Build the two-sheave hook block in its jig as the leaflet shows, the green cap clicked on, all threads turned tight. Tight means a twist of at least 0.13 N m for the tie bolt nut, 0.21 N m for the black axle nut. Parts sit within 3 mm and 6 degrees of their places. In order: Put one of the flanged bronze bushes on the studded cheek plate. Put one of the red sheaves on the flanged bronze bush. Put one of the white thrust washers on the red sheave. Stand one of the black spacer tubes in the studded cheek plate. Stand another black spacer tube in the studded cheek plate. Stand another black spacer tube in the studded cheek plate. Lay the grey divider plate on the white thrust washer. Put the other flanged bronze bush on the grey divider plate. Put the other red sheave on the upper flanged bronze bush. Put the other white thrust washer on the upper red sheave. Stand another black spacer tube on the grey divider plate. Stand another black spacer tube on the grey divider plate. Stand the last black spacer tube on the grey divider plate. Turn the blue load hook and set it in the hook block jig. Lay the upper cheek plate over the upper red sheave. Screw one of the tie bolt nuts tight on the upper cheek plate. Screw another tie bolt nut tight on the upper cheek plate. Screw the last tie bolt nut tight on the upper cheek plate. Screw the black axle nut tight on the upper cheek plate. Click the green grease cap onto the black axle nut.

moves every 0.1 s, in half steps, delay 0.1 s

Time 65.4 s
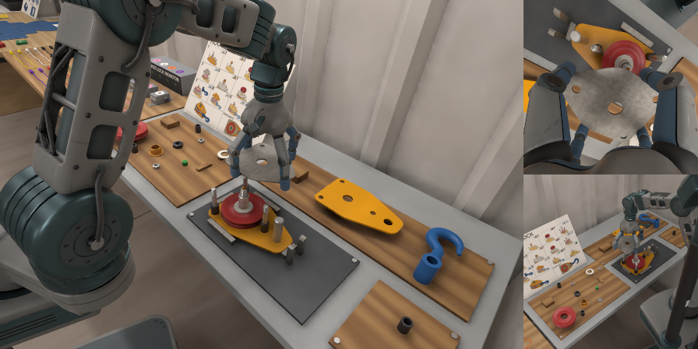C537 R503599393501600500452500588153t500413659i574500658m500586658r427500658e462510342

R457522445m498474504
R472524466t499515503m498474504
R488514484t499515503m498474504
Rt499515503m498474504r528501500
Rt499515504i475501501m497474504r528501500
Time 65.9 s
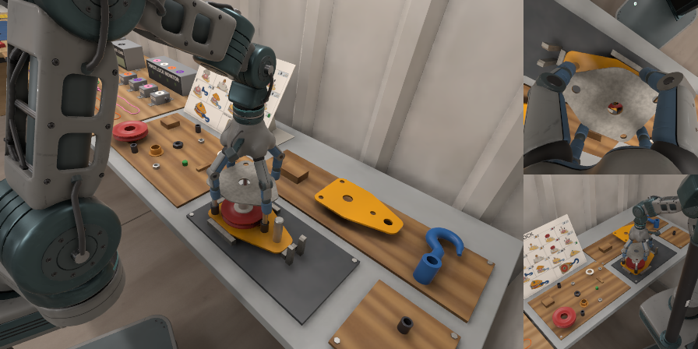C537 R495605382500600500452500588153t500413658i574500658m500586658r427500658e455506332

Rt499514504i475501501m497474504r527501500
R500498500t499514504i475501501m497474504r527501500
R498502500t499515503i475501500m497474504r527501500
R498506500t499515503i475501500m497474504r528501500
R498510500t499515503i475501500m497474504r528501500
R500516498t499514503i475501500m497474504r527501500
